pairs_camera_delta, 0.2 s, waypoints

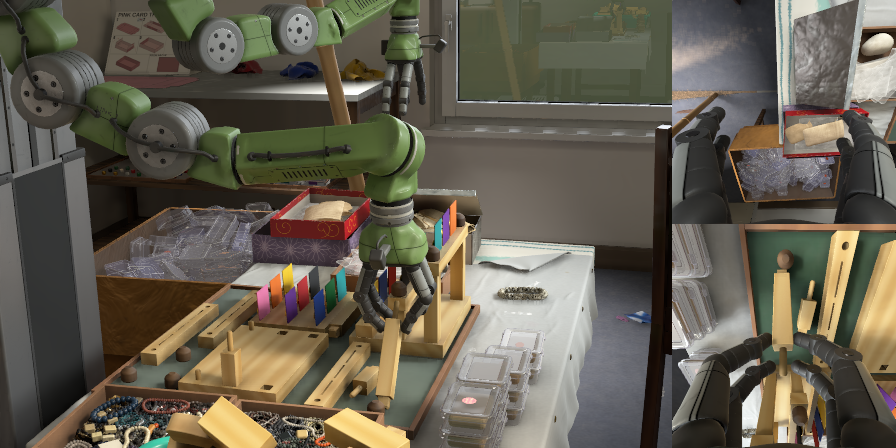R 85 134 1402, 6 94 35, -96 -5 28, 20, tips 18 -19 146, 18 17 146, -18 16 146, -18 -18 146. L 146 -256 2099, 3 96 27, -35 26 -90, 126, tips 18 74 147, 18 -74 147, -18 -74 147, -18 74 147. Base. Camera 621, -3 -96 -27

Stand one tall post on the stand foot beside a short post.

R: position x=-11 y=-3 z=-38 rotation rx=-2.8 ry=-0.2 rz=+1.0 grip=-3 thumb thumb_x=+0 thumb_y=+1 thumb_z=-1 index index_x=+0 index_y=-1 index_z=-1 middle middle_x=+0 middle_y=+0 middle_z=+0 ring ring_x=+0 ring_y=+0 ring_z=+0 | L: position x=+0 y=+0 z=+0 rotation rx=+0.1 ry=+0.0 rz=-0.1 | base forward=+0 left=+0 turn_left=+0.0
